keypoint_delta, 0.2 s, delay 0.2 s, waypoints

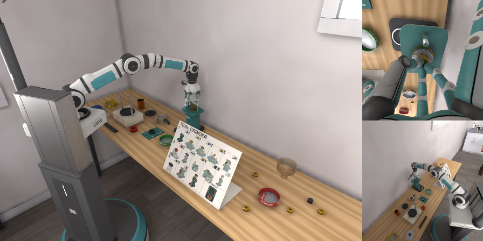R 50 773 1544, 1 100 0, 98 -1 -22, 6, tips 0 -10 146, 113 -37 129, 7 8 146, -7 9 146, -113 -36 129. Base. Camera 983, -2 51 86, 100 4 0

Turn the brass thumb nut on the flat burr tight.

R500499501496500504504500499t500498501i500500500m499500500r501500500l500500500 B500500500
